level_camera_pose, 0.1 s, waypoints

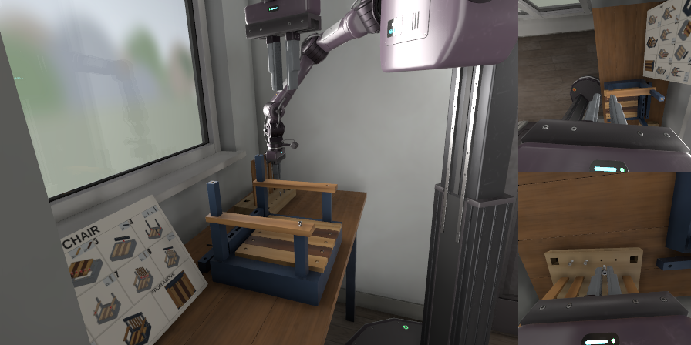R 50 399 1253, 0 100 0, -41 0 -91, 8. L 42 4 524, 0 100 0, -83 0 56, 18. Base. Camera 546, -2 29 96, 100 7 0
R512600563500600500459500409008 L511501381500600500417500556018 B500500500

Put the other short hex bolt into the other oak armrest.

R519588549500600500476500403000 L512506386500600499407500536018
